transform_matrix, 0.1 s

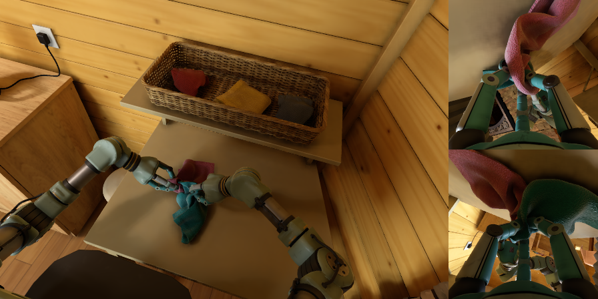R 527 -12 80, 12 66 -74, -98 18 0, 3, tips 0 -6 147, 10 8 147, -7 7 148. L 528 69 74, 13 -77 -62, 99 4 16, 6, tips 0 6 147, 11 -8 148, -10 -8 148. Base. Camera 118 -174 874, 60 13 -79, 29 -95 7
right matrix: -0.131 -0.985 0.116 0.527 -0.732 0.175 0.658 -0.012 -0.668 0.001 -0.744 0.080; gripper: 0.003; thumb: 0.000 -0.006 0.147; index: 0.010 0.008 0.147; middle: -0.007 0.007 0.148
left matrix: 0.104 0.986 0.133 0.528 0.632 0.038 -0.774 0.069 -0.768 0.165 -0.618 0.074; gripper: 0.006; thumb: 0.000 0.006 0.147; index: 0.011 -0.008 0.148; middle: -0.010 -0.008 0.148
base: 0.000 0.000 0.000

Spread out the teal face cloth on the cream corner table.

right matrix: -0.131 -0.985 0.116 0.528 -0.732 0.175 0.658 -0.024 -0.668 0.002 -0.744 0.084; gripper: 0.052; thumb: 0.000 0.029 0.119; index: -0.029 -0.016 0.106; middle: 0.034 -0.019 0.103
left matrix: 0.104 0.986 0.134 0.528 0.632 0.038 -0.774 0.074 -0.768 0.165 -0.619 0.073; gripper: 0.050; thumb: 0.000 -0.030 0.118; index: -0.029 0.017 0.105; middle: 0.031 0.018 0.104
